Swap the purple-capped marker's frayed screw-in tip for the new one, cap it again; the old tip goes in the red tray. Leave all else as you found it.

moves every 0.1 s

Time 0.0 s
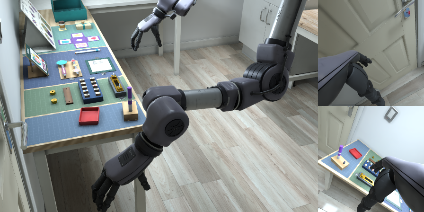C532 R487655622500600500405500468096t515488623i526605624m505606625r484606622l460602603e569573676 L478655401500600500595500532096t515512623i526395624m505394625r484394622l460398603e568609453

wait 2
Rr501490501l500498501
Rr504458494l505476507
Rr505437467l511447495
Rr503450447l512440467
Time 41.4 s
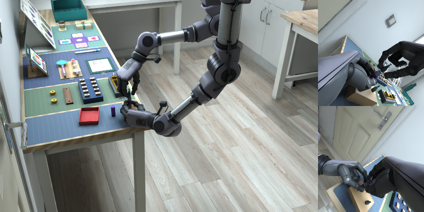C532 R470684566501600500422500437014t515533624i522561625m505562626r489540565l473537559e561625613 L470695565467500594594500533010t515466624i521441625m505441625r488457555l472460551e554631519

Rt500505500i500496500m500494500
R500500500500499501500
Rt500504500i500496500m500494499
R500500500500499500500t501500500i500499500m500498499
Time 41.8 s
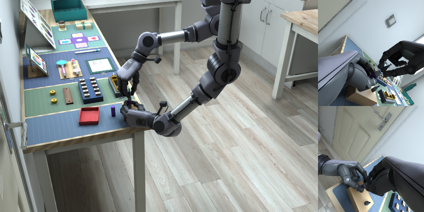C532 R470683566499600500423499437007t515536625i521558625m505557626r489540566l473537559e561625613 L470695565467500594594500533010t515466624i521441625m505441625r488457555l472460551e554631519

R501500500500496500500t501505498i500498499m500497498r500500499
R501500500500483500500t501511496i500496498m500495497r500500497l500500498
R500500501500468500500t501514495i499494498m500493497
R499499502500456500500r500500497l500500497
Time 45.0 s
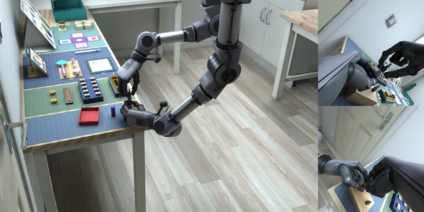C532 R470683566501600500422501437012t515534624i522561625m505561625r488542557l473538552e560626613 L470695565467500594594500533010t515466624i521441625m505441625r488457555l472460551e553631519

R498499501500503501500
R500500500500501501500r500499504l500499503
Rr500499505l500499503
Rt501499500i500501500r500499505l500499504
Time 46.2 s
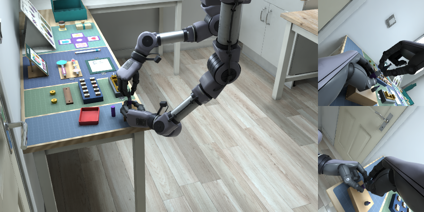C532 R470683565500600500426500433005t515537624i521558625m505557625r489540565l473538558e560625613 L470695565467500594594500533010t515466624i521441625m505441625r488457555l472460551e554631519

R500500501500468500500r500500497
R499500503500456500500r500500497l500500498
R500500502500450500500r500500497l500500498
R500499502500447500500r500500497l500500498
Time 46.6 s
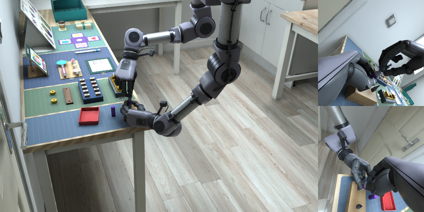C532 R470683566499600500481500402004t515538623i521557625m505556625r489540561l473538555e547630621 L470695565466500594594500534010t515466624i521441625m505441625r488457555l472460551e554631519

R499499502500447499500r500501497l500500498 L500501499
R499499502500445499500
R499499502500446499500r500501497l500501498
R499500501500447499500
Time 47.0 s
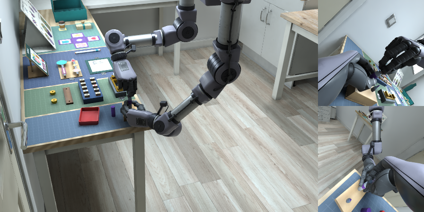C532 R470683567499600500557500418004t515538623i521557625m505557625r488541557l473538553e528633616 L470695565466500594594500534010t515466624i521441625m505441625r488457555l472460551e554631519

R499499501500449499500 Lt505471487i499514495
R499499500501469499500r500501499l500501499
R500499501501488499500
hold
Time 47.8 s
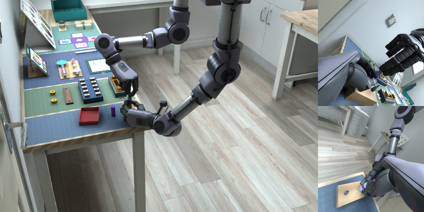C532 R469683567500600500584500446005t515537624i521557624m505557625r488543556l472540551e518632608 L470695565467500594594500533010t515466624i521441625m505441625r488457555l472460551e554631519

R500500500500505500500t500499500
R501500500501510500500i500501500m500501500
R502500500501525500500t501499500i500501500
R502500499500541500500i500502500m500501499
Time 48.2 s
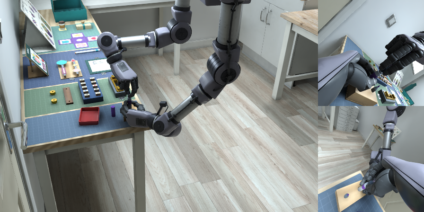C532 R470683567500600501567500426009t515536624i522559625m505560625r488542556l473539552e521633611 L470695565467500594594500533010t515466624i521441626m505441625r488457555l472460551e553631519

R502500500500549500500t500499500i500501500
R502500499500551500500
R501500498500552501500
R501500498499551501500
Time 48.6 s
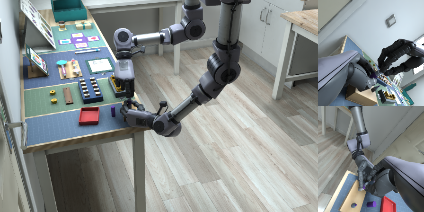C532 R470683566501600501502501400011t514535624i522560625m505561625r488542556l473539552e536632620 L470695565467500594594500533010t516465624i521441626m505441625r488457555l472460551e553631519

R500500499499552501500m500498500 Lt503472488
R500499499499551501500
R500499498500550501500
R500499498500549501500m500498499
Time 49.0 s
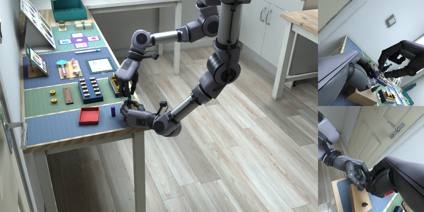C532 R470684566502600501442501419011t515535624i522560625m505560625r488542556l473539552e554628618 L470695565467500594594500533010t515465624i521441626m505441625r488457555l472460551e553631519

R499498499499532501500
R499498500m500498499
hold
R501499500500501501500
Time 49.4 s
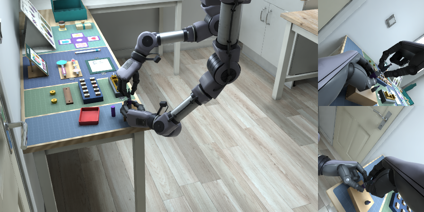C532 R470683566501600499422500438010t515535624i522560625m505559624r488542556l473539552e561625613 L470695565467500594594500533010t515465624i521441626m505441625r488457555l472460551e553631519

hold
R500500500
Rt500500501i500500501m500501501r500498510l500499508
Rt500503501i500497501m500502501
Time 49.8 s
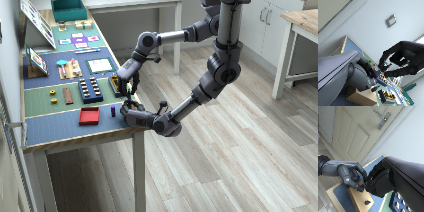C532 R470683566500600499421500438011t514535624i522560625m505560625r489540561l473538556e561625613 L470695565467500594594500533010t515465624i521441626m505441625r488457555l472460551e554631519

R500500500500499500500i500496500l500499506
Rt501505500i499494500
R500500500501499500500t501503500i500498500
Rt501506498i500496498m500497499l500500499
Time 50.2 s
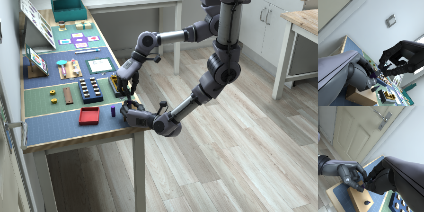C532 R470683566500600500422500437008t515537625i521558626m505561625r489540566l473538560e561625613 L470695565467500594594500533010t515465624i521441626m505441625r488457555l472460551e554631519

R500500500500496500500t501510496i500494497m500495498r500500497l500500497
R500500501500483500500t501511496i499493497m500495498
R500500501500468500500r500500497l500500497
R499500502500456500500i499493498r500500497l500500498
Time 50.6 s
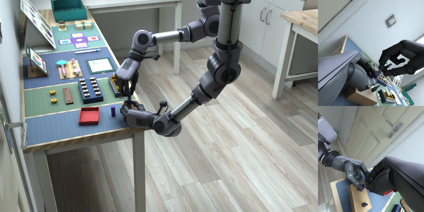C532 R470683566500600501446501416005t514539624i521558625m505559625r489540563l473538556e556627617 L470695565466500594594500534010t515465624i521441626m505441625r488457555l472460551e554631519

R500500502499449500500t502511496i499492497m500496498l500500498
R499499502499446500500t502513495m500495498r500500497l500500498
R499499502500445499500i499491497r500501497l500501498
R499499502500446499500l500501498
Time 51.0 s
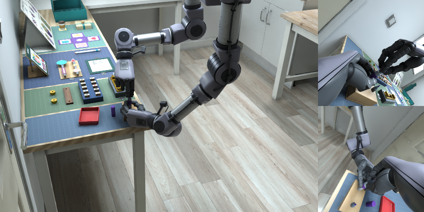C532 R470683567499600501511501401004t515539624i521558625m505559624r489540559l473538554e537632620 L470695565466500594594500534010t515466624i521441626m505441625r488457555l472460551e554631519

R499499502500446499500r500501498l500501498
R499499501500446499500r500501498l500501498
R499499500500449499500
R500499500500469498500
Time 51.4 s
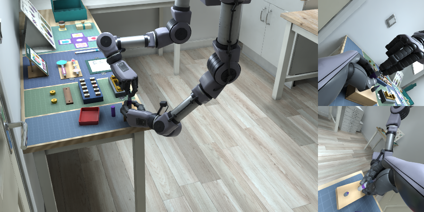C532 R469683567499600499578501437004t514539624i521557625m505559624r488542557l472539552e520633610 L470695565466500594594500534010t515466624i521441626m505441625r488457555l472460551e554631519

R501499501501489498500
hold
R500499500
Rt502510497i500494498m500496499r500501499l500501499
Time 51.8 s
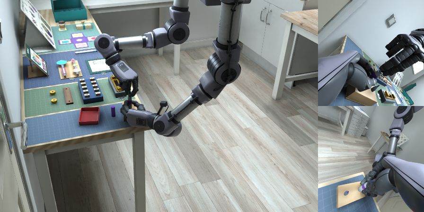C532 R469683567500600500584500445004t514539624i521557625m505559624r488542556l472539551e518632608 L470695565467500594594500533010t515466624i521441626m505441625r488457555l472460551e554631519

Rt501503499i500498499m500499499r500501500l500501500
R500500500500501500500t500499500i500501500m500501500r500499500l500499500
R500500500500504501500r500499501l500499501
R501500500500509501500i500501500m500501500
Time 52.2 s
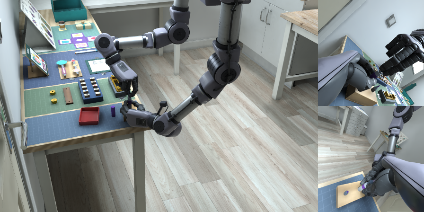C532 R469683567500600500582500443007t514537624i521558625m505560625r488542556l472539551e518632608 L470695565467500594594500533010t515466624i521441626m505441625r488457555l472460551e554631519

R502500501500525500500t500499500i500501500m500501500
R502500500500541500500t500498500i500503500m500503500
R502500500500548500500
R502500498500551500500
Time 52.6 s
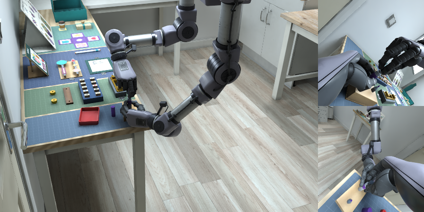C532 R470683567500600501545501411012t514535624i522560625m505563625r488542557l472539552e528633616 L470695565467500594594500533010t515466624i521441626m505441625r488457555l472460551e553631519

R501500497500551500500
R501500498500551501500t500499500i500501500r500500501
R501500498500551501500t501498500m500499500r500499504l500499504
R500499498500549501500r500499505l500499505
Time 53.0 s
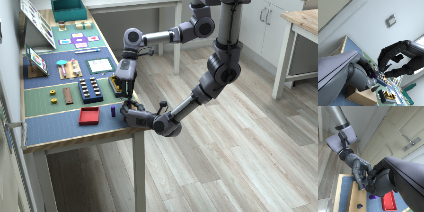C532 R470683566501600501474501404013t514534624i522562625m505563625r488541558l473539553e546630621 L470695565467500594594500533010t515466624i521441626m505441625r488457555l472460551e553631519

R499499498500550501500t501498500m500498500r500499506l500499505
R499499499499547501500r500499505l500499504
R500499499499530502500
Rr500500502
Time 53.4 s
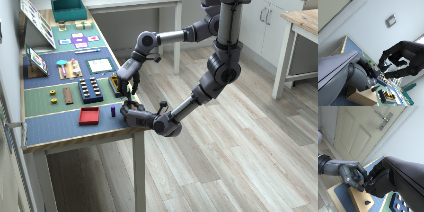C532 R470683565501600500422500437015t515532624i522562625m505561625r489540565l473537559e560626613 L470695565467500594594500533010t515466624i521441626m505441625r488457555l472460551e553631519

hold
hold
R500500500t500501500i500498500m500499500
Rt500504500i499495500m500496500
R500500500501499500500i499495500
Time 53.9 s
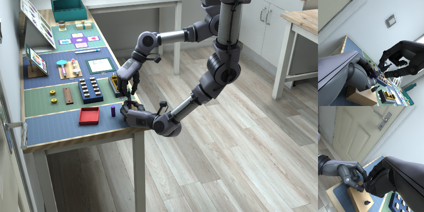C532 R470683566500600500422500437012t515533624i522560626m505560625r489540566l473537559e561625613 L470695565467500594594500533010t515466624i521441626m505441625r488457555l472460551e553631519

R500500500t500504500i499494499m500496500
R500500500500499500500t500504500i500500499m500496500
R500500500500496500500t500501499i500497499m500500499
R500500501500483500500t501507498i500495499m500498499r500500499l500500499
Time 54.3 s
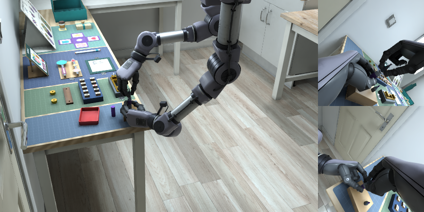C532 R470683565500600501426500433007t515536624i521558625m505558625r489540566l473537559e560626613 L470695565467500594594500533010t515466624i521441626m505441625r488457555l472460551e554631519

R500500501500468499500t501509497i499493498m500496498r500500497l500500497
R500500503500456499500t501510497
R500500502499449500500t501510497i499493498m500495498r500500497l500500497
R500500502499446500500t501512496i499493498r500500497l500500498
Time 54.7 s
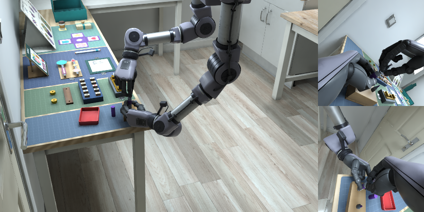C532 R470683566500600501472501404005t515537624i521557625m505557625r489540563l473537556e547630621 L470695565466500594594500534010t515466624i521441626m505441625r488457555l472460551e554631519

R499500502500446499500i499492497m500494497l500500498
R499500502500446499500r500500497l500501498
R499500502500445499500l500501498
R499500502500446499500t502512496r500501497l500501498
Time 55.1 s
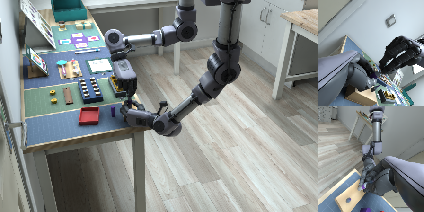C532 R470683567499600500557501418004t514538624i521556625m505557625r489540559l473538553e527633616 L470695565466500594594500534010t515466624i521441626m505441625r488457555l472460551e554631519

R499499501500451499500
R500499501501468499500
R500499500501488499500r500501499l500501499
hold
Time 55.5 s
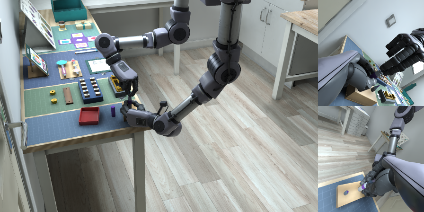C532 R469683567499600500584501445004t515538624i521556625m505557625r488541557l473539552e519632608 L470695565467500594594500533010t515466624i521441626m505441625r488457555l472460551e554631519

hold
Rt502509497i500495498m500496498r500501499l500501500
R500500500500501500500t501503499i500498499m500499499r500500499l500500501
R500500500500504500500t500499500i500501500m500501500r500499500l500499500
R501500500500509500500r500499501l500499500
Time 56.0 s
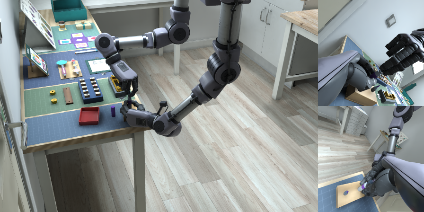C532 R469683567499600500581500442007t515536624i521558625m505558625r488542556l473539552e519632608 L470695565467500594594500533010t515466624i521441626m505441625r488457555l472460551e554631519

R502500500501525500500t500499500
R502500500501541500500t500499500i500501500m500501500
R502500500500549500500t500497500i500503500m500502500
R502500499499551500500m500502499
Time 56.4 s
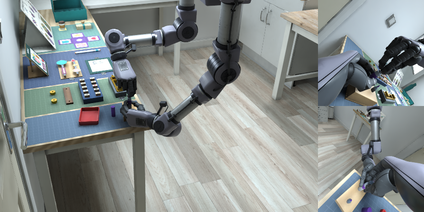C532 R470683567500600501546501411010t514535624i521559625m505560625r488542557l473539551e528633616 L470695565467500594594500533010t515466624i521441626m505441625r488457555l472460551e553631519

R501500498499551500500
R501500498499550500500
R500500498500550501500
R501500499500550501500
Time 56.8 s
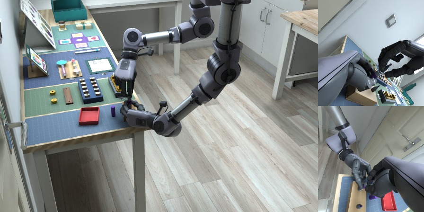C532 R470683566501600501466501406013t514533624i522561625m505562624r488542557l473539551e545630621 L470695565467500594594500533010t515466624i521441626m505441625r488457555l472460551e553631519

R500499498499550501500i500501500r500500501l500500501
R500499498499548501500m500499501r500499504l500499504
R499499499500531501500r500499504
Rm500500501r500499505l500499504
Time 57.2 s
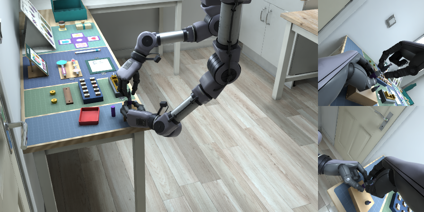C532 R470683566501600500422501437014t514533624i522562625m505561625r489541561l473538555e560626613 L470695564467500594594500533010t515466624i521441626m505441625r488457555l472460551e553631519

Rr500499504l500500503
R501499500r500500504l500500503
Rt501499500
Rt501501500i500498500m500498500r500500502l500500502
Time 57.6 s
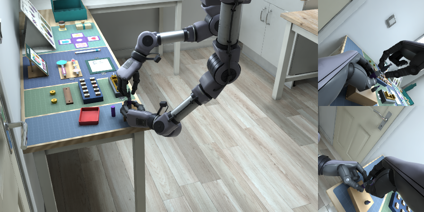C532 R470683566501600500422500437014t515532624i522562625m505561625r489540565l473538558e561625613 L470695565467500594594500533010t515466624i521441626m505441625r488457555l472460551e553631519

Rt500504500i500495500m500495500 Lt504473489i499515494m500512495
R500501500500500501500m500495500
R500501500500499501500t500504500m500494500
Rt500502500i500500499m500499499
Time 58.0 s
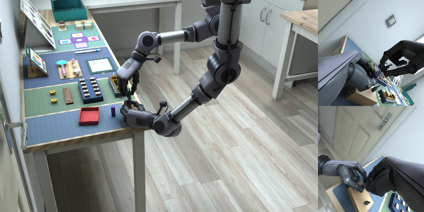C532 R470683566500600500423500437007t515536624i521558626m505556626r489540566l473538560e561625613 L470695565467500594594500533010t515466624i521441625m505441625r488457555l472460551e554631519

R501500500500499500500t501504499i500496499m500498499
R501501500500496500500t501509497i500494498m500496497r500500497l500500497
R501501501500483500500m500495498
R500500502500468500500t501509497i499494498m500494498r500500497
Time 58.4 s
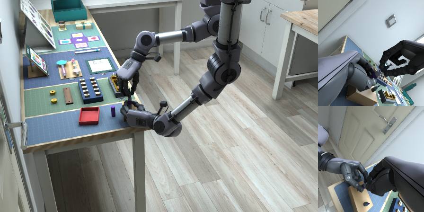C532 R470683566500600500435500424005t515537624i521557625m505557625r489540563l473538557e559626615 L470695565467500594594500533010t515466624i521442625m505441625r488457555l472460551e554631519

R499500502500456500500t501509497i499493498m500494498r500500497l500500498
R500500502500450499500t501510497m500493497l500500498
R500500502500447499500t501512496i499492498r500500497l500500498
R499500502499447499500t501513495i499492497r500501497l500500498
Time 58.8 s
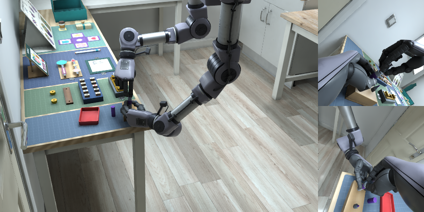C532 R470683566499600500501500400004t515537624i521557626m505556625r489540560l473538555e542631621 L470695565466500594594500534010t515466624i521442625m505441625r488457555l472460551e554631519

R499500502499446499500l500501498
R499500502500446499500r500501498l500501498
R499500502501446499500
R499499501501450499500r500501498l500501498
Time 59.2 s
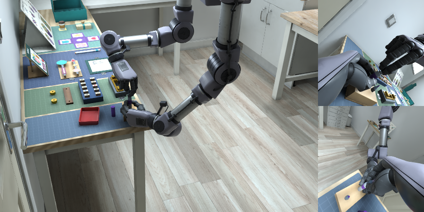C532 R469683567499600499572500430004t515538624i521556625m505556625r488541557l473539552e523633613 L470695565466500594594500534010t515466624i521442625m505441625r488457555l472460551e554631519

R500499501500469499500
R500499500500488499500
hold
R500500500
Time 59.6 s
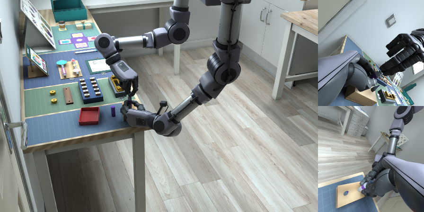C532 R469683567500600499584499445004t515537624i521556625m505556625r488542556l472540551e518632608 L470695565466500594594500534010t515466624i521442625m505441625r488457555l472460551e554631519

Rt501508498i500495499m500495498r500501500l500501500
R500500501501501500500t500503499i500498499m500498499l500501500
R500500501501502500500t500499500i500501500m500501500r500499500l500499500
R500500500500504500500r500499500l500499500
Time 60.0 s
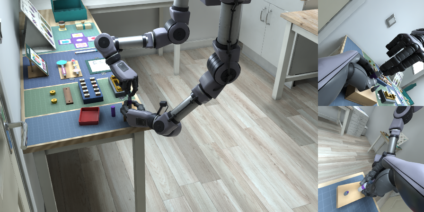C532 R469683567500600500583500444006t514536624i521557625m505557626r488543556l472540551e518632608 L470695565467500594594500533010t515466624i521442625m505441625r488457555l472460551e553631519

R501500500500509500500i500501500m500501500
R502500500501525500500t500499500i500501500m500501500
R502500500501541500500t500497500i500503500m500503500
R502501500500549500500m500502499
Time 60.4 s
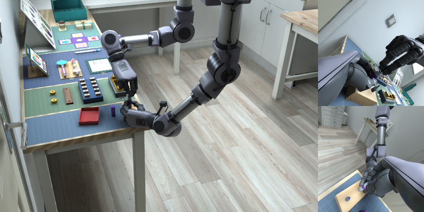C532 R470683567500600501553500415011t514534624i522560625m505561626r488542556l472539551e524633614 L470695565467500594594500533010t515466624i521442625m505441625r488457555l472460551e553631519

R502501499500550500500t500499500
R501500498500550500500
R501499498499550501500
R500499498499551501500
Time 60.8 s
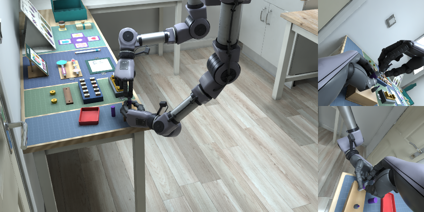C532 R470683566501600501492501400013t514533624i522561626m505561625r488542556l472539551e541631621 L470695565467500594594500533010t515466624i521442625m505441625r488457555l472460551e553631519

R500500498500551501500
R500500498500552501500
R500499499500548501500m500501500r500499505l500499504
R499498500500530501500t501499500
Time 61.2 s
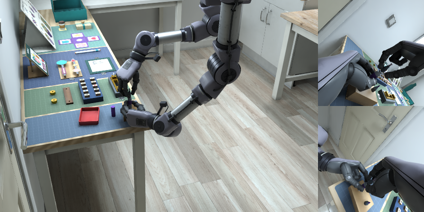C532 R470684566502600500428501430013t514533624i522561626m505561625r488541557l473539552e558626615 L470695565467500594594500533010t515466624i521442625m505441625r488457555l472460551e553631519

Rr500499506l500499505
R499499500500503501500r500499504l500499504
Rr500500503
Rr500500503l500500502
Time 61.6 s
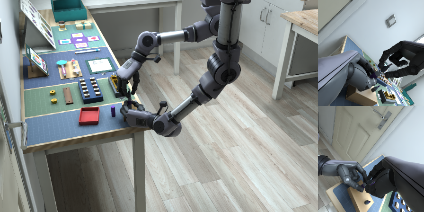C532 R470683566501600500421500438014t515533624i522561626m505562625r489540564l473538558e561625613 L470695565467500594594500533010t515466624i521442625m505441625r488457555l472460551e553631519

Ri500497499m500499500l500500502
Rt500504500i499494499m500496500
R501500500500499500500i500495500
Ri500501500m500495500
R501500500500499501500t500503500m500495500
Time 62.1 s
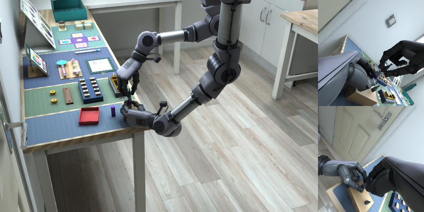C532 R470683566500600500422500437008t515536624i521558626m505558625r489540566l473538560e561625613 L470695565467500594594500533010t515466624i521442625m505441625r488457555l472460551e554631519

Rt500499500m500498500
R500500500500496500500t500504499i500495500m500499499
R500500501500483500500t501508497i499493498m500497497r500500497l500500498
R500501501500468500500t501512496i499492498m500495497
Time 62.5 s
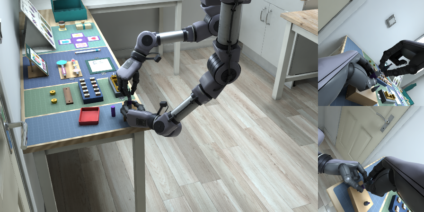C532 R470683566500600500429500429006t515537624i521558626m505557625r489540565l473538559e559626615 L470695565467500594594500533010t515466624i521442625m505441625r488457555l472460551e554631519

R500500502500455499500t501509497i500494498r500500497l500500497
R500500502499449499500t501509497i499494498r500500497
R499500502499446499500t501511497i499493498m500494498l500500498
R499500502500446499500t501511496r500500497l500500498
